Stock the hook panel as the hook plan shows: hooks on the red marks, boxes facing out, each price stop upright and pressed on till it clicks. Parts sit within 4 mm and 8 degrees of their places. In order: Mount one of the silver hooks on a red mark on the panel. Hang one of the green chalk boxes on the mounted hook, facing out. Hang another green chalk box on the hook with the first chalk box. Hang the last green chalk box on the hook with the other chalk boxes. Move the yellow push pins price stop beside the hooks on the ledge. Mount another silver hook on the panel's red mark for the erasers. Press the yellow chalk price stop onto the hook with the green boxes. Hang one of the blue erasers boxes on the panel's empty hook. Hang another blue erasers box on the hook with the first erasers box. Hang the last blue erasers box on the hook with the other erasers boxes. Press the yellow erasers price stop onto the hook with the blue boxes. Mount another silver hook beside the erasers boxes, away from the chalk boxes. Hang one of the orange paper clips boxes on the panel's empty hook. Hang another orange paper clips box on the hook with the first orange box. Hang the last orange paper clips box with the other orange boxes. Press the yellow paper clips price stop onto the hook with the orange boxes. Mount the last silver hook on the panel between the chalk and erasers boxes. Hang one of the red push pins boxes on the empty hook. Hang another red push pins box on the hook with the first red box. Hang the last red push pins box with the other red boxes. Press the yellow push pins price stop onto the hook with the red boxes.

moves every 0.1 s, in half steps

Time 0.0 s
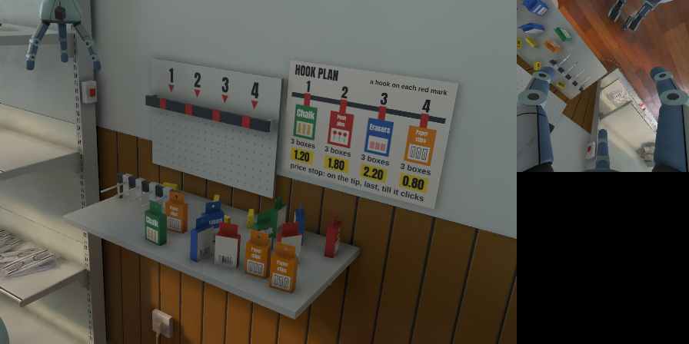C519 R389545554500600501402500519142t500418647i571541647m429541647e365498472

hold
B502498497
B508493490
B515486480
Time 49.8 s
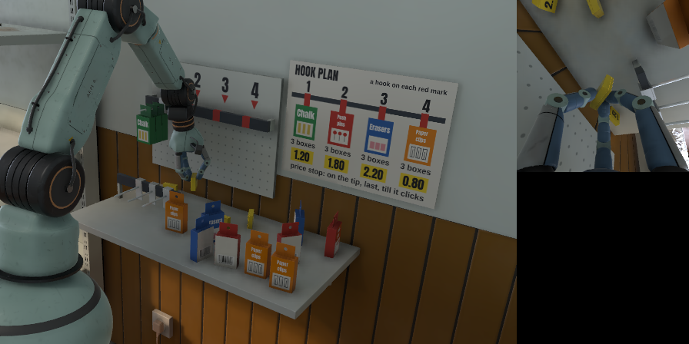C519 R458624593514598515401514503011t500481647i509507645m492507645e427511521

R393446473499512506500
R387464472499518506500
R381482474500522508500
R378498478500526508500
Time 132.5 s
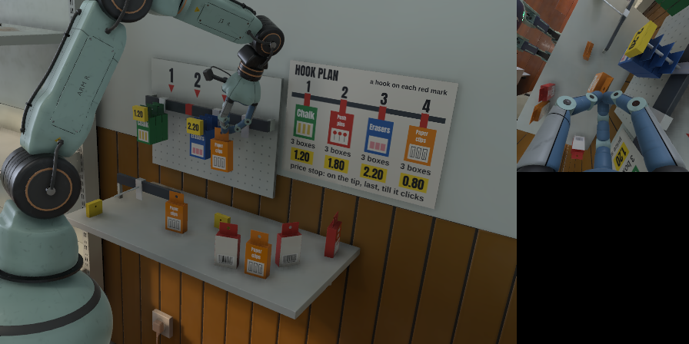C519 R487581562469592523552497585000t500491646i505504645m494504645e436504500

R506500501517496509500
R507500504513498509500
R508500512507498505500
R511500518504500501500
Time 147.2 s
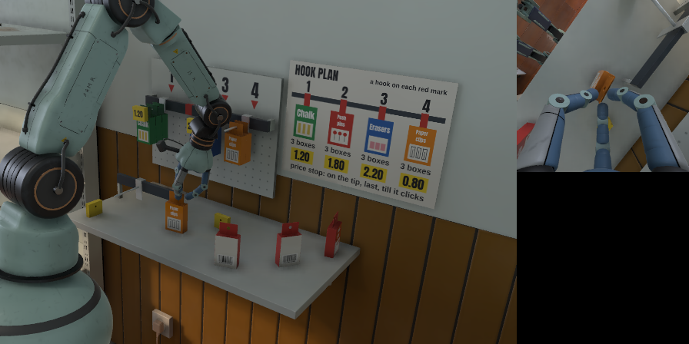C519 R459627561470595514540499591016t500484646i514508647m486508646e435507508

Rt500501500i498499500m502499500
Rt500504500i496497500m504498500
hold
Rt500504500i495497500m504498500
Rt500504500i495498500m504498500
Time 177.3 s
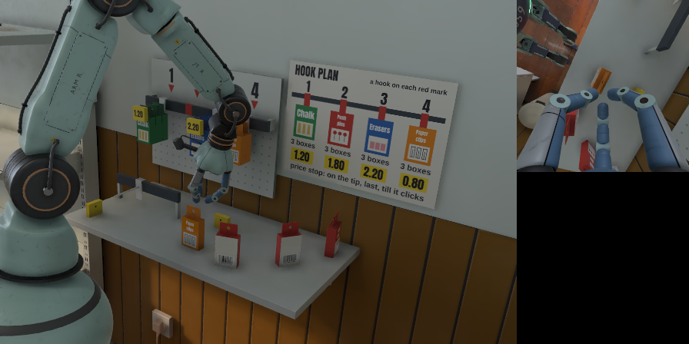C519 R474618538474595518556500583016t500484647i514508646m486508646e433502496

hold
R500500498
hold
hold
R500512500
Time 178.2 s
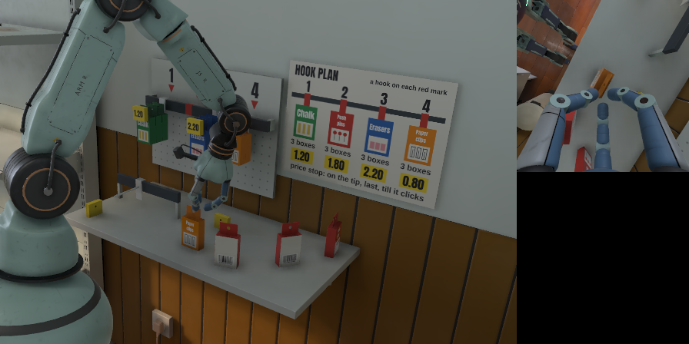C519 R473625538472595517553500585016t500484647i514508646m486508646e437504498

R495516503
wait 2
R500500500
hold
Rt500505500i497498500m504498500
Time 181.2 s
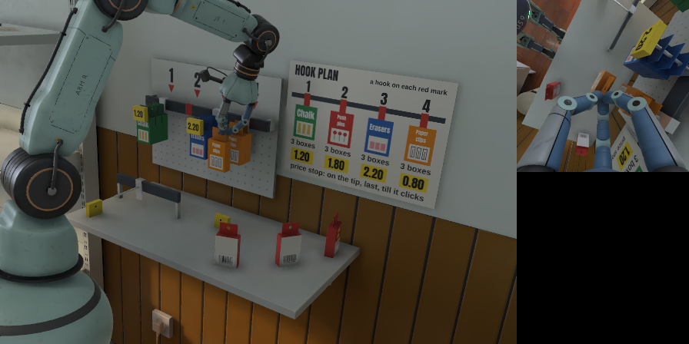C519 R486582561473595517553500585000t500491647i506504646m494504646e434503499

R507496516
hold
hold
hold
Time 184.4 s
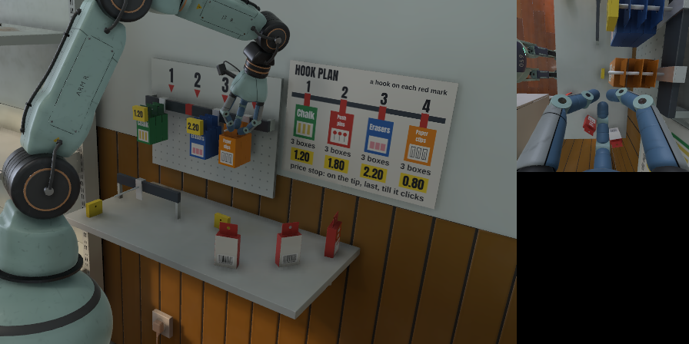C519 R492581558476594523590512543012t500486646i512507646m488507646e436504499

R492572468489600516500
R490578478488598518500
R489584484490600520500
R490586488493598523500
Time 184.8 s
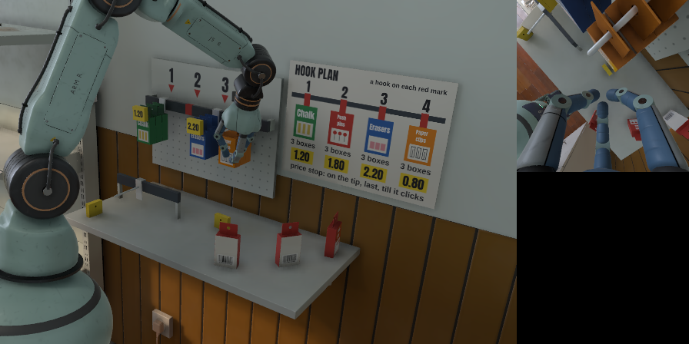C519 R490598553483593532592527471012t500486646i512507646m488507646e433502495

R489588492495598526500
R491588494497596528500
R492588500498596532500
R493586505499594535500
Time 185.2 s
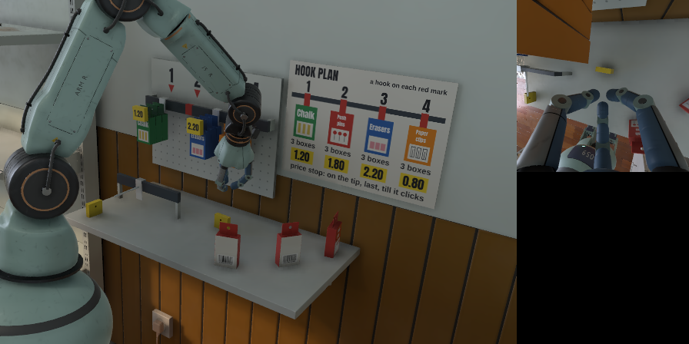C519 R489618553488590541541542419012t500486646i512507646m488507646e437504497

R495580513499594536500
R497574524499594538500
R499566536497590538500
R501550549495578534500
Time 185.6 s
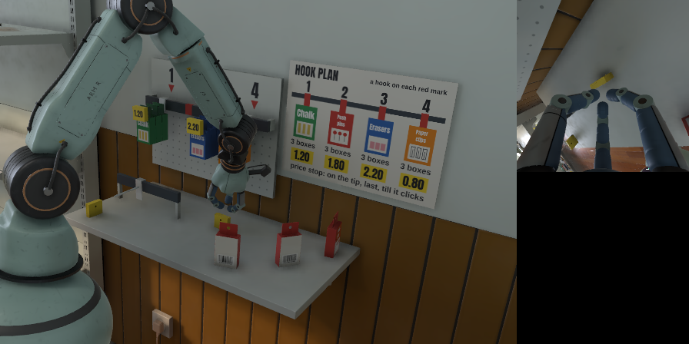C519 R489633559492588546470542415012t500486646i512507646m488507646e445509503

R501534549495558526500
R499520538497534514500
R499510524499518506500
hold
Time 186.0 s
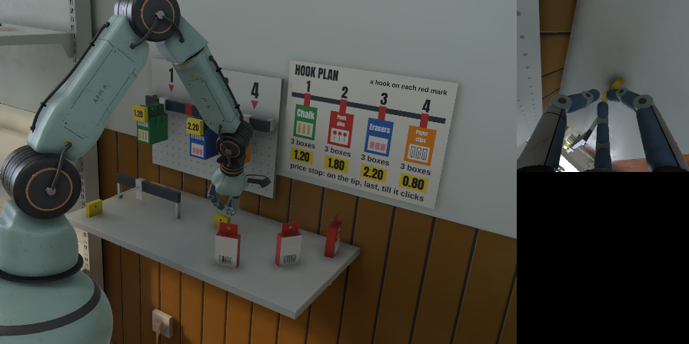C519 R489637566494589546446536424012t500486646i512507646m488507646e447513508

hold
hold
R500502500t500487500i511506500m489507500
R500504502t500475500i521512500m478513500
R501506504t500474500i523513500m476514500
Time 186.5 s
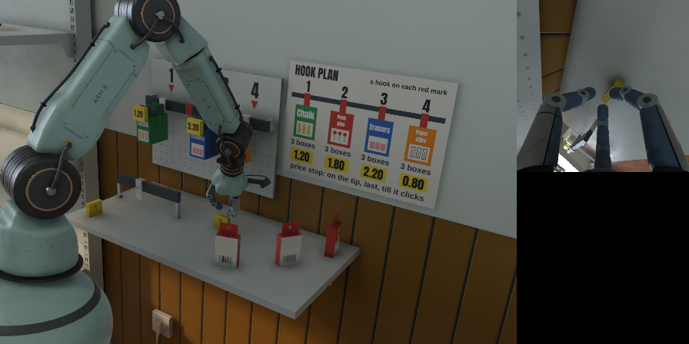C519 R489637567494588546446536424033t500474647i521512646m479512646e448513509

R502506502
R500506502i508505500
R500508502
R500514508498498500500
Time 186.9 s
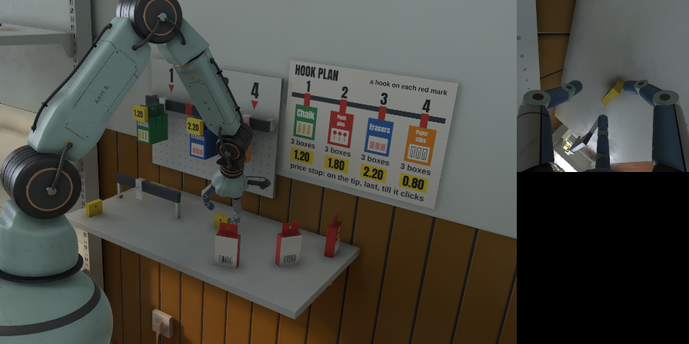C519 R489639567494589546447536424069t500457647i536521646m463522646e448514509

R500520512
R498524512500500500500
R498522510
R498514508
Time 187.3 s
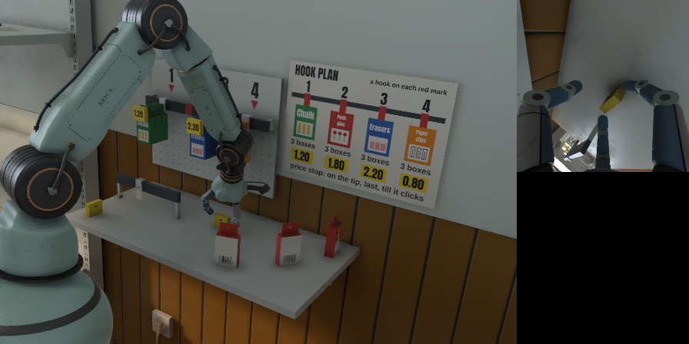C519 R489643570494589546447536423070t500457647i537521646m462522646e451517512

hold
R500500500
hold
Ri491495500m508495500
Ri493495501m508496501
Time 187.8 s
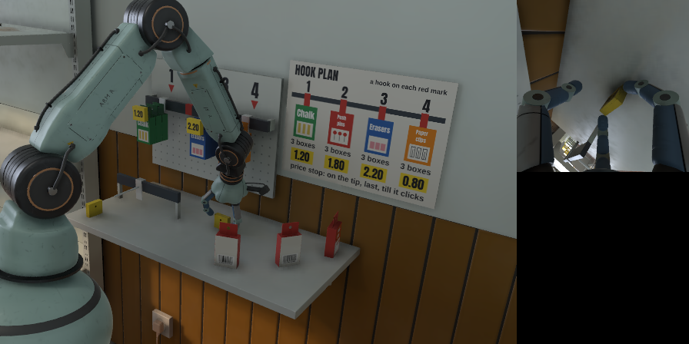C519 R488644570494589546447536423068t500457647i535521646m464521646e451517513

Ri493495501m508496501
Ri492495501m508496501
Rm507496501
Ri491497500m508496501
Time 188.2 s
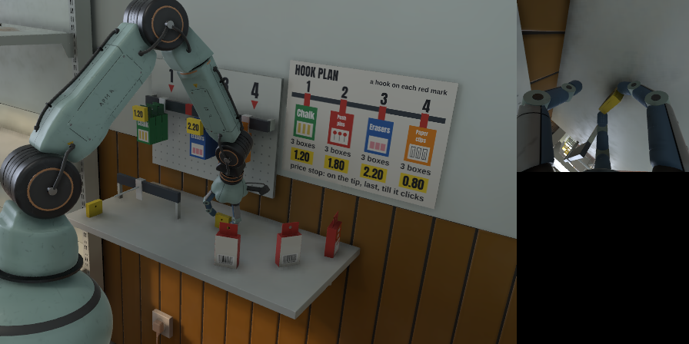C519 R488644570494589546447536423058t500457647i530515648m469517648e451517513

Ri489498499m511497499
Ri489499499m511498499
hold
hold
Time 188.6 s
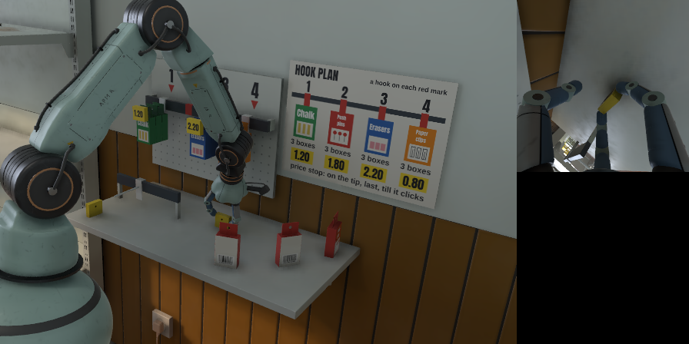C519 R488644570494589546447536423057t500457647i529514649m469516650e451517513

R500488492501496496500
R496474479502488490500
R484464458503466476500
R473462440501442462500
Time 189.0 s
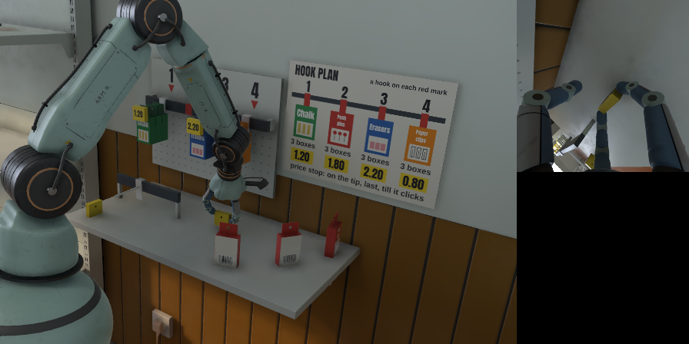C519 R488640567496589546455539420057t500457647i529515650m470515650e447513509

R468456433497424451500
R468452437492414446500
R470452447486408446500
R472452458479406449500
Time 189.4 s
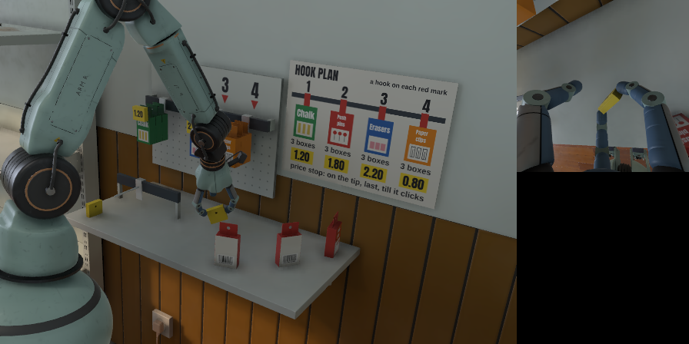C519 R481629552505591542531539413057t500457646i529515650m470515650e433503498

R477448471474406454500
R482444480469406459500
R489442492464408466500
R494440501460412474500
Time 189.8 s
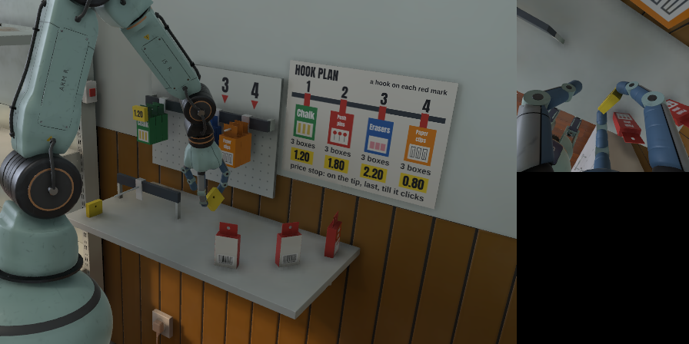C519 R476617547510596527588505452057t500457646i529515650m470515650e421498491

R498440508459416482500
R502438513458418488500
R505438517456420493500
R506440522458424498500
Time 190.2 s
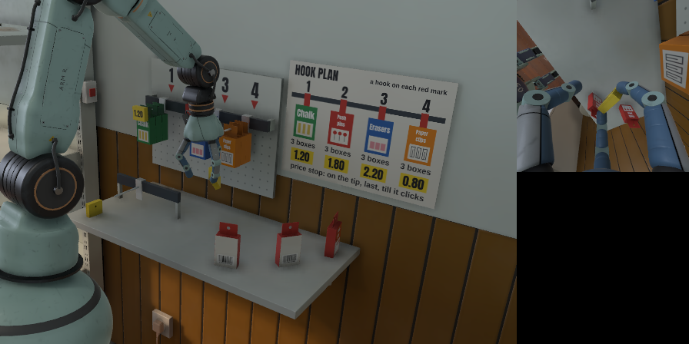C519 R476604548511599503599489513057t500457646i529515650m470515650e419498491

R509440524458428504500
R511440527457432510500
R514442531457438514500
R515446538458442516500
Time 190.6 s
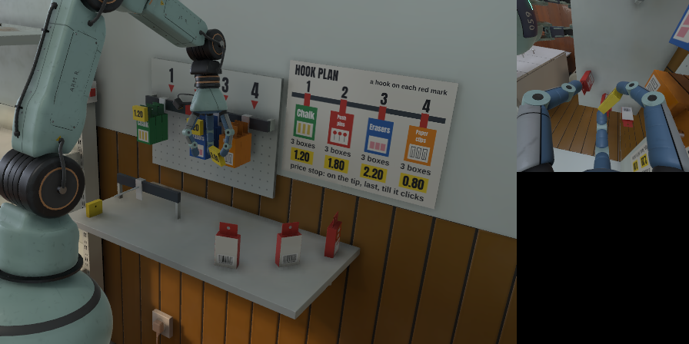C519 R478591553510597477579506561057t500457646i529515650m470515650e424501501

R513454539464448517500
R509462536468456516500
R507474528477470514500
R504486521486484507500
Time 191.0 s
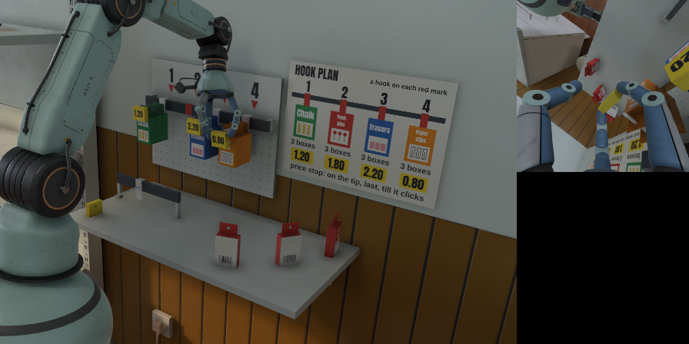C519 R480583560509591459553530579057t500457646i529515650m470515650e430507513

R502496509493494503500
hold
hold
hold
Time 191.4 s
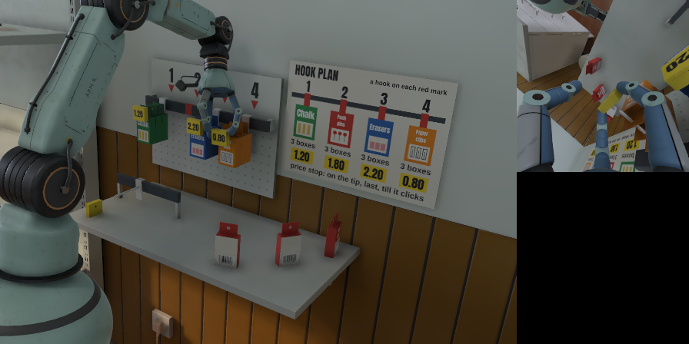C519 R480582560509590457551533580057t500457646i529515650m470515650e431509515

R502500502
R502498502502500502500
R502496502501500506500
R504494503502502509500
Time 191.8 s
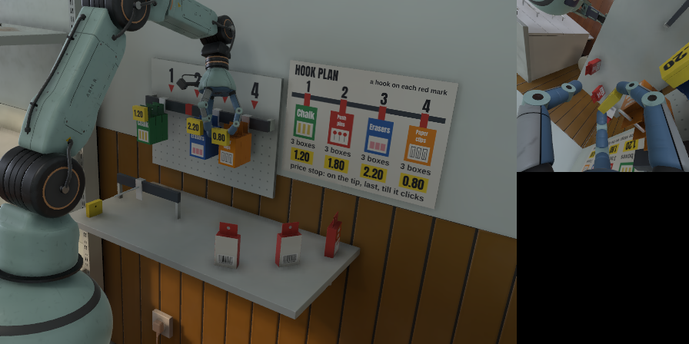C519 R480582561506590457550534580057t500457646i529515650m470515650e431509515

R505494505502502509500
R505496507
R506498509
R506500511
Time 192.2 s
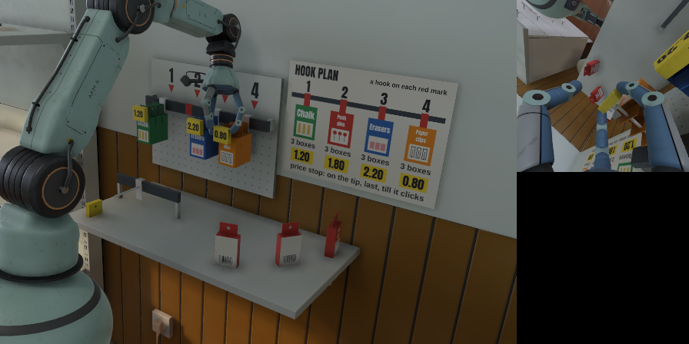C519 R482581563503591458549535580057t500457646i529515650m470515650e433511517

R506500511
R506500509
R504500509
R504500509
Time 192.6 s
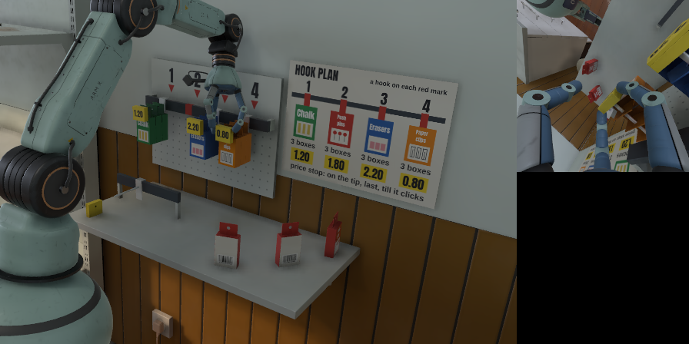C519 R483581565503591458549535580057t500457646i529515650m470515650e434512519

R505500507
R505500507
R505500507
hold
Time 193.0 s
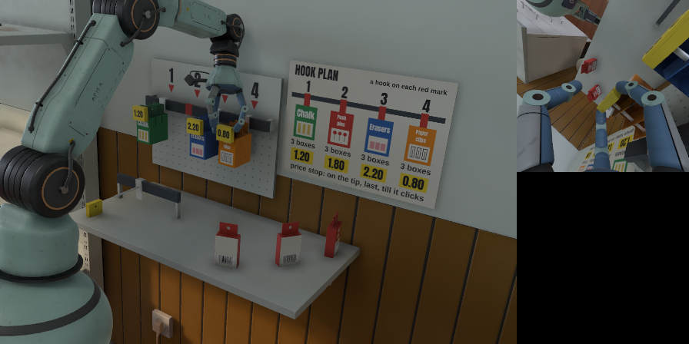C519 R483581566503591458549535580056t500457646i530513650m470513650e435513520

hold
R500500500
R498500498
R497500495
R497500495
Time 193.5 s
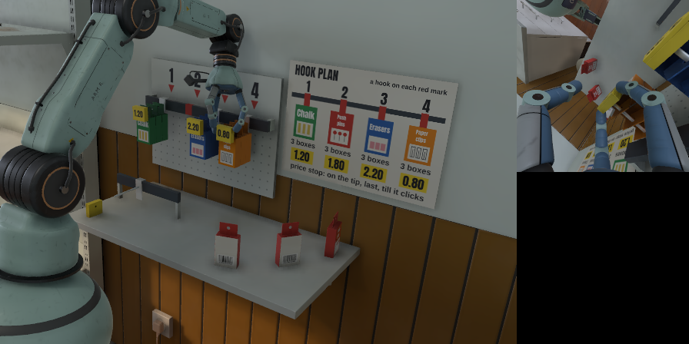C519 R483581565503591458549535580056t500457646i529514650m470514650e435513519

R497500495
hold
hold
hold
R498496500i495499499m505499499
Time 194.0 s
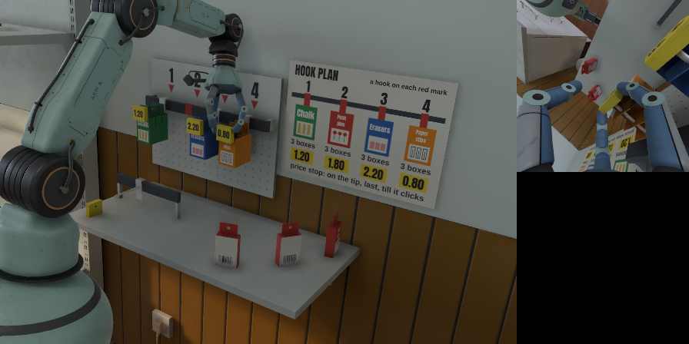C519 R483581565504591458549535580057t500457646i529516650m470516650e434512519

R498490502i500499500m501500500
R493476503t500498500i502501500m498501500
R487464504t500495500i503502499m496502499
R464462497510496502500t500496500i504503499m496503499
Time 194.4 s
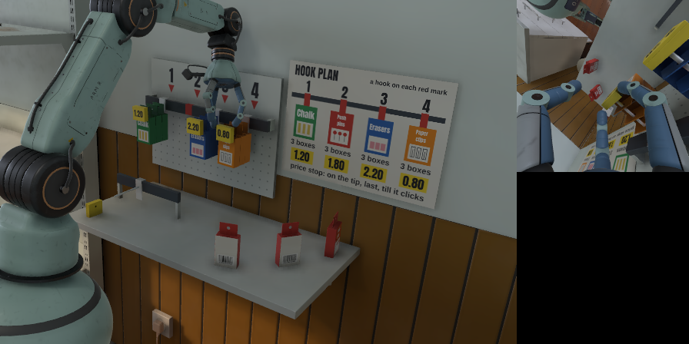C519 R481576566504591458549535580061t500455646i531516650m468517650e433512518

R441472488518494503500t500501500i508505498m494505498
R423496487524496501500t500505500i504503498m497503498
R415524498529500498500t500507500i501501498m500501498
R415544510529504496500m502499498
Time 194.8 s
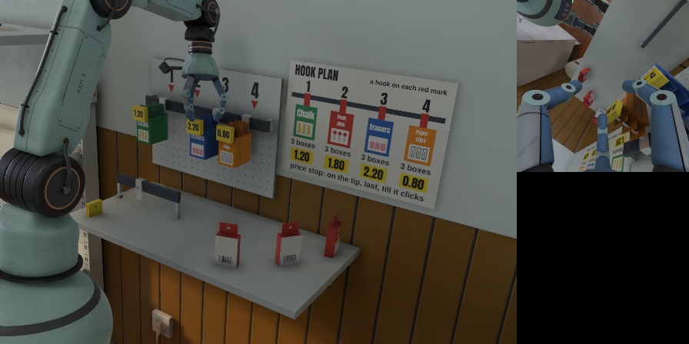C519 R466575565505597474547520586067t500458647i536520648m464520648e423502505

R417556518530510494500i498500499m502499499
R421564527530512494500
R426570534528512493500m501500500
R428574543527510495500
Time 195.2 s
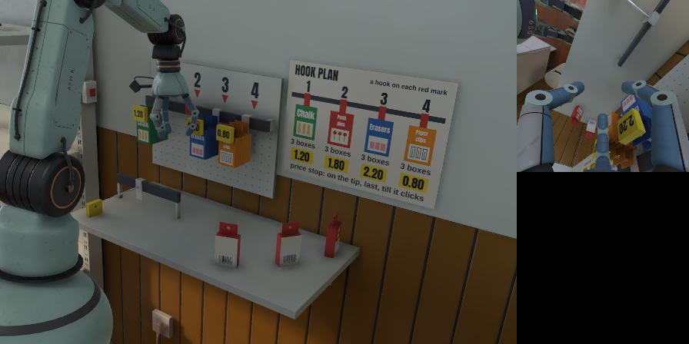C519 R449589571509599494554500584063t500461647i534520647m466520647e416498497

R433576548527506495500
R434580554525502495500
R438580557524500494500
R439582561524498494500
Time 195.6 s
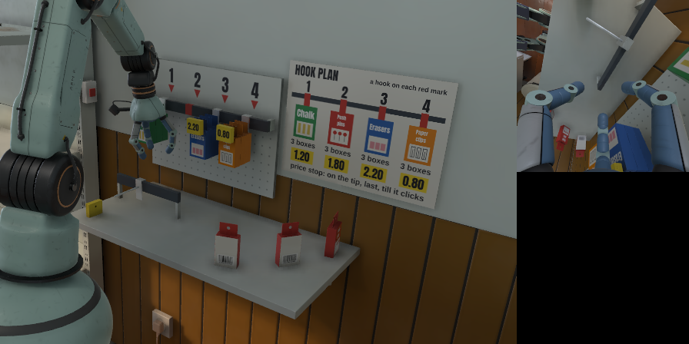C519 R435606582514598512556483581062t500461647i534520647m466520647e415500502

R443580564521496496500
R453572562517496497500
R466560557513496498500
R482540541
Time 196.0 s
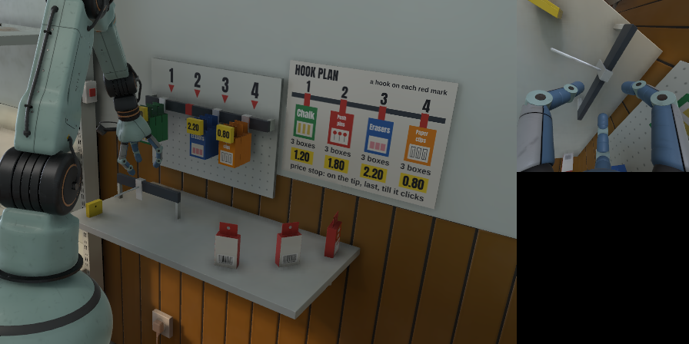C519 R425621596516596523554472580062t500461647i534520647m466520647e413505515

R493524527502498498500
R498510512
R499504504
hold
